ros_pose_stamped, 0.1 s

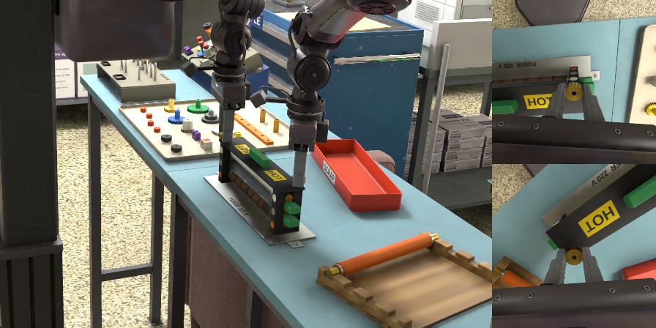R 376 -131 116, 0 0 -100, 50 86 0, 23. L 336 123 116, 0 0 -100, 16 99 0, 23. Base. Camera -332 -1357 706, 41 83 -37, 91 -41 6
right_pose: {position: {x: 0.3762, y: -0.1309, z: 0.1159}, orientation: {x: 0.261, y: 0.965, z: 0.000, w: 0.001}}
right_gripper: {position: 0.0230}
left_pose: {position: {x: 0.3361, y: 0.1232, z: 0.1159}, orientation: {x: -0.082, y: -0.997, z: 0.000, w: 0.002}}
left_gripper: {position: 0.0230}
base: {forward: 0.0000, left: 0.0000, turn_left: 0.000}

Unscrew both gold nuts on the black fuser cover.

right_pose: {position: {x: 0.3753, y: -0.1309, z: 0.1163}, orientation: {x: 0.020, y: 1.000, z: 0.000, w: 0.000}}
right_gripper: {position: 0.0000}
left_pose: {position: {x: 0.3351, y: 0.1232, z: 0.1162}, orientation: {x: 0.161, y: -0.987, z: 0.000, w: 0.002}}
left_gripper: {position: 0.0000}
